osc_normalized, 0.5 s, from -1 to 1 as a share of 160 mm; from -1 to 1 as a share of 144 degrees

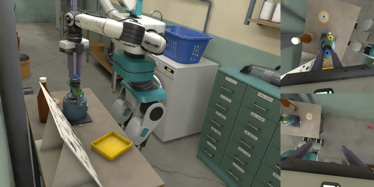R 340 -278 1206, 0 0 -100, 0 -100 0, 128. L 433 154 1003, 0 0 -100, -92 -39 0, 30. Base. Camera 699 1192 1432, -47 -77 -43, -87 48 11

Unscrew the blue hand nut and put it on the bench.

[0.000, 0.000, 0.000, 0.000, 0.000, 0.000, -1.00, -0.002, -0.001, 0.002, 0.000, 0.002, 0.402, 1.00, 0.000, 0.000, 0.000]
